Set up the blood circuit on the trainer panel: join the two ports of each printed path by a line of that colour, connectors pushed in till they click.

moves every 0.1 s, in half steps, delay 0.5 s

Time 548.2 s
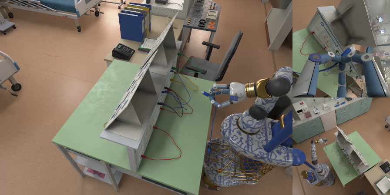C549 R571658386420553528504458591000t500492632i506503630m493507633e673661420

hold
hold
hold
hold
hold
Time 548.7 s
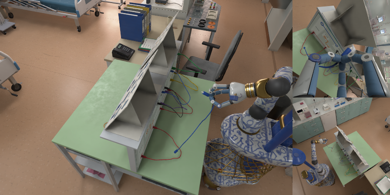C549 R571658386420553528504458591000t500492632i506503630m493507633e673661420

hold
hold
hold
hold
hold
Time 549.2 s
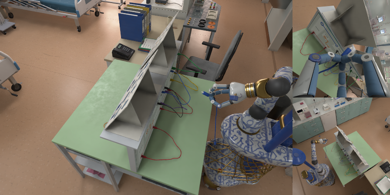C549 R571658386420553528504458591000t500492632i506503630m493507633e673661420

hold
hold
hold
hold
hold
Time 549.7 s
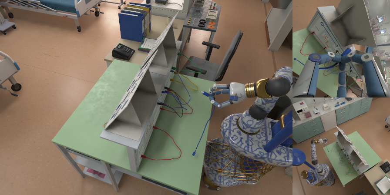C549 R571658386420553528504458591000t500492632i506503630m493507633e673661420

hold
hold
hold
hold
hold
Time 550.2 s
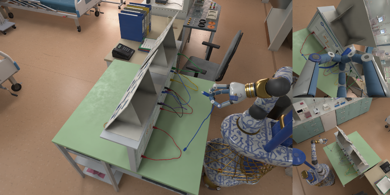C549 R571658386420553528504458591000t500492632i506503630m493507633e673661420

hold
hold
hold
hold
hold
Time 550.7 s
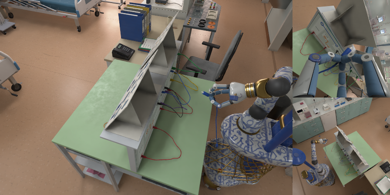C549 R571658386420553528504458591000t500492632i506503630m493507633e673661420

hold
hold
hold
hold
hold
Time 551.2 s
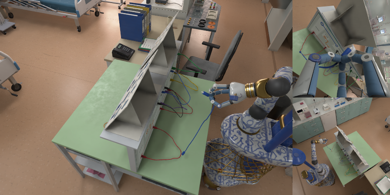C549 R571658386420553528504458591000t500492632i506503630m493507633e673661420

hold
hold
hold
hold
hold
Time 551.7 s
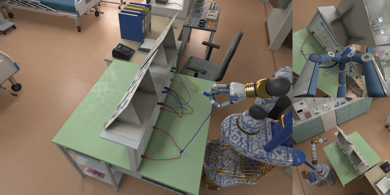C549 R571658386420553528504458591000t500492632i506503630m493507633e673661420

hold
hold
hold
hold
hold
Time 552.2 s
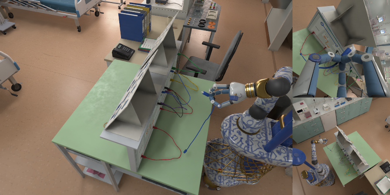C549 R571658386420553528504458591000t500492632i506503630m493507633e673661420

hold
hold
hold
hold
hold
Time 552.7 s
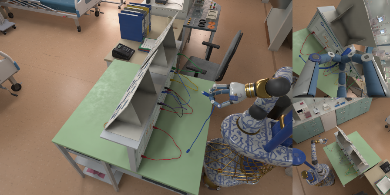C549 R571658386420553528504458591000t500492632i506503630m493507633e673661420

hold
hold
hold
hold
hold
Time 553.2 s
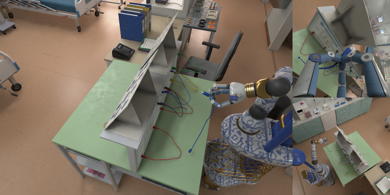C549 R571658386420553528504458591000t500492632i506503630m493507633e673661420

hold
hold
hold
hold
hold
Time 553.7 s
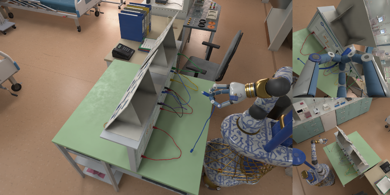C549 R571658386420553528504458591000t500492632i506503630m493507633e673661420

hold
hold
hold
hold
hold
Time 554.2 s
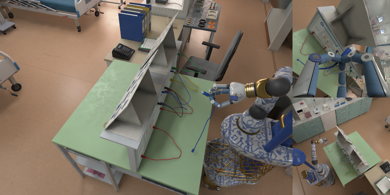C549 R571658386420553528504458591000t500492632i506503630m493507633e673661420

hold
hold
hold
hold
hold
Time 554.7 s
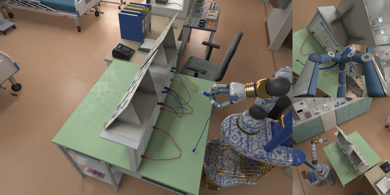C549 R571658386420553528504458591000t500492632i506503630m493507633e673661420

hold
hold
hold
hold
hold
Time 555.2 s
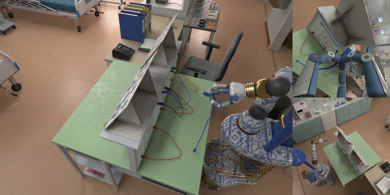C549 R571658386420553528504458591000t500492632i506503630m493507633e673661420

hold
hold
hold
hold
hold
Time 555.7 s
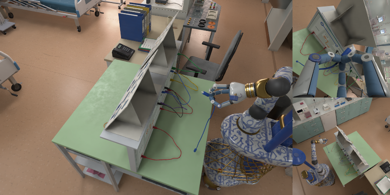C549 R571658386420553528504458591000t500492632i506503630m493507633e673661420

hold
hold
hold
hold
hold
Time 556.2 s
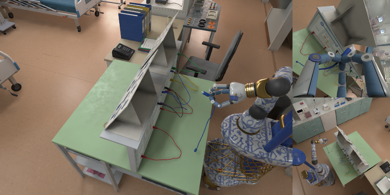C549 R571658386420553528504458591000t500492632i506503630m493507633e673661420

R509500517
R521500536
R531498553
R536500561
R537512559
R533524555e546502551
